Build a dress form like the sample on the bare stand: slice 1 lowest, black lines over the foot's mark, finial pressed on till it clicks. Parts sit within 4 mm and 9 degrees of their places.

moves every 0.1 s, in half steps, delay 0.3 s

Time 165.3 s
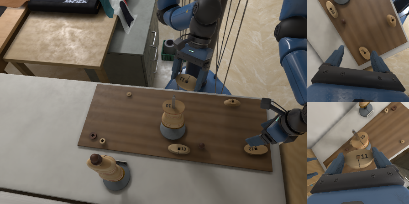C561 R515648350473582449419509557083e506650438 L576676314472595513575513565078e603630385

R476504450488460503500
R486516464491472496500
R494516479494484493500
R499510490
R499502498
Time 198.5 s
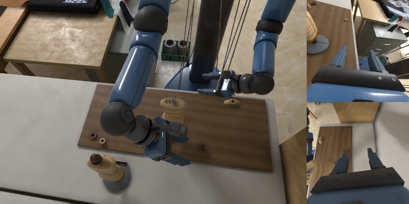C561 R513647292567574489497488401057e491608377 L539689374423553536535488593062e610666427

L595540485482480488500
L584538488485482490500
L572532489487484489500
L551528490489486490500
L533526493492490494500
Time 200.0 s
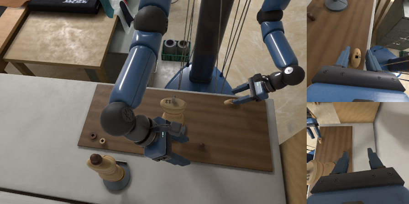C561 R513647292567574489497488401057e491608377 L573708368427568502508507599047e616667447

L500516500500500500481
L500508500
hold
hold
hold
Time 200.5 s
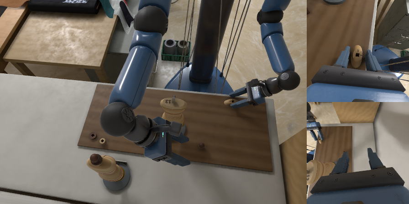C561 R513647292567574489497488401057e491608377 L573716368427568502508507599047e616667446

hold
L501500502500500500494
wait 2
R488516503492490508489 L500500500
R475536507482478519500
R462548519479464529500
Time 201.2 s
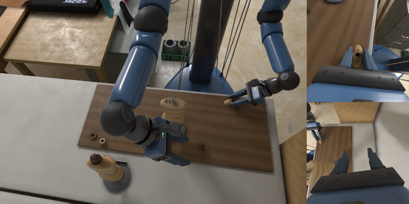C561 R513647292567574489497488401057e491608377 L573716368427568502508507599031e616667446

R451550528480452534500
R445550535483442538500
R442548540488436539500
R441546543492434539500
R441544541496434538500 L500496500
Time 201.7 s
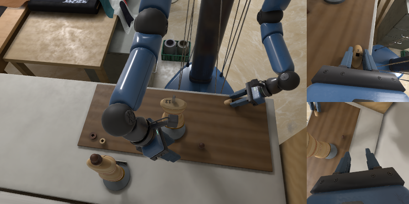C561 R503658297551586495532475409046e491611378 L573716368427568502508507599031e616667446

R440544537499432535500 L500478500
R437544536501432535500 L496456501500502500500
R436544532503432534500 L475434498502512499500
R436542530504430532500 L450418493502520499500
R434542526508430529500 L429412484496518499500
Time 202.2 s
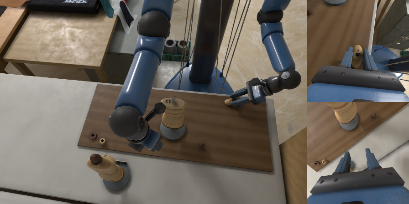C561 R487670307516598511586491449046e493615379 L573712368427568502508507599031e616667447

R436544523508430529500 L415412475488510503500
R435544521509428527500 L406412467481496507500
R435542521511428526500 L407410461476484511500
R435538521511430526500 L412406464478484510500
R435538521513430524500 L415404469485490506500
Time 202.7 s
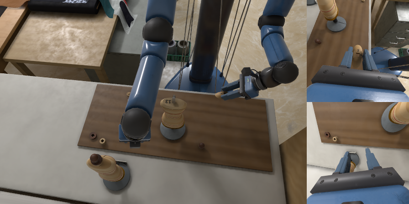C561 R469683314479597514597519514046e495625384 L556690363428569506520512597031e615667437

R435538520516430523500 L417406477495500497500
R434536518519430524500 L417408483503508489500
R436534517521430525500 L420408486509512481500
R438532515524430527500 L422408488515514477500
R442528514526432528500 L423412477516512483500
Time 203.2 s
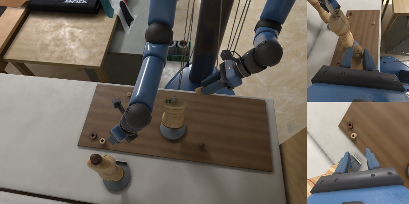C561 R451693320452588503561531573046e496639395 L532664355426567492513525596031e607665425

R447526512527436530500 L428422463517506493500
R456524508526444526500 L439450450514498507500
R466522505525454522500 L451478443510492516500
R478520502520464520500 L471502452507490517500
R488518501514474515500 L485514467502490514500
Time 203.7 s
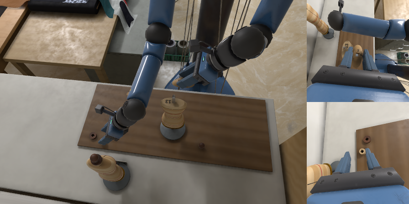C561 R435702323435574486497516599046e495649407 L511642348435576509524509597031e585648397

R494512502 L495512483
R498502501501496502500
hold
hold
L500510500
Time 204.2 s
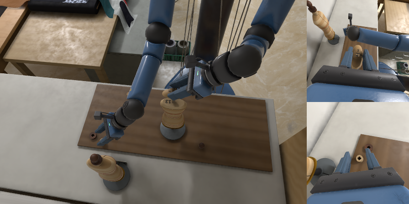C561 R430706324430568479472500596046e495652411 L504642338427568508517507598031e583644392

L499518498
L500518500
L502518499
L501520502
L501524502
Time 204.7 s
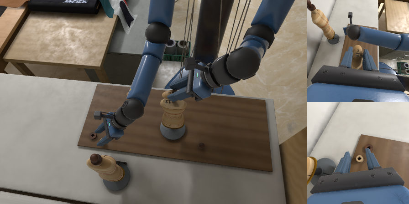C561 R430706324430568479471501596046e495652412 L504645338427568508517507598031e584645392

L500530500
L500534500
L500528500
L500518500500498500516
L501510502
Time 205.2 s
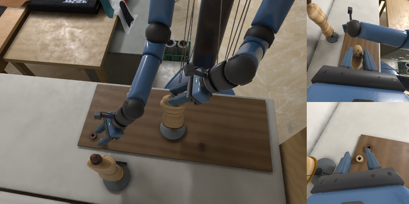C561 R430706324430568479471501596046e495652412 L505652338427568508517507598031e585647394

L501502502500500500500
L500498500
hold
hold
R500514500502502499500 L514486498
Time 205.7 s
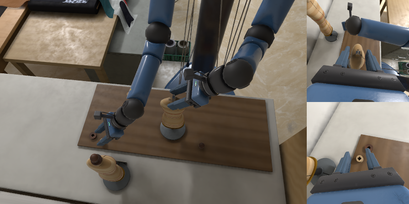C561 R430706324430568479471501596046e495652412 L505656338427568507516507598047e586648396

R500530500502504499500 L526472497
R500538500 L529470499
R501538502 L525474500
R501526502 L514484498
R501514502500500500475
R500508500 L501500502
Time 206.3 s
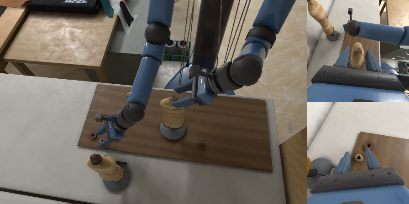C561 R430712324430568480473500596046e494650409 L509651338427568507516507598047e587648395

hold
hold
hold
L500500500
R500500500500500500493
